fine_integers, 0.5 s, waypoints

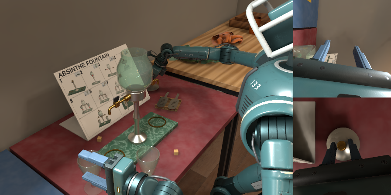R 634 -362 41, 43 0 -90, 0 -100 0, 32. L 465 463 239, 100 -9 1, -1 0 100, 62. Base. Camera 144 844 709, 34 -79 -51, -92 -38 -1
63392,-36201,4087,30600,53,6946,3194,46506,46349,23907,12457,11335,11486,6177,0,0,0

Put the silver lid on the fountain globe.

63396,-36212,4514,30600,51,6930,94,46499,46346,23914,12479,11318,11499,6177,-21,8,-2
